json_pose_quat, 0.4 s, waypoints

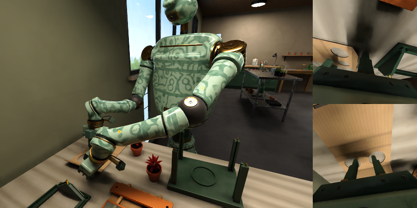R 504 -128 38, 18 8 -98, -40 92 0, 40. L 570 -23 21, 20 -45 -87, 91 40 -1, 0. Base. Camera 682 460 461, -66 -68 -33, -71 70 0
{"right": {"position": [0.504, -0.128, 0.038], "rotation": [0.096, -0.204, 0.974, 0.019], "gripper": 0.040}, "left": {"position": [0.570, -0.023, 0.021], "rotation": [0.213, 0.527, 0.810, -0.142], "gripper": 0.000}, "base": [0.000, 0.000, 0.000]}

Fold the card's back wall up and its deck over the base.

{"right": {"position": [0.432, -0.141, 0.042], "rotation": [0.273, -0.195, 0.940, 0.060]}, "left": {"position": [0.571, -0.031, 0.021], "rotation": [0.186, 0.532, 0.817, -0.122], "gripper": 0.001}}
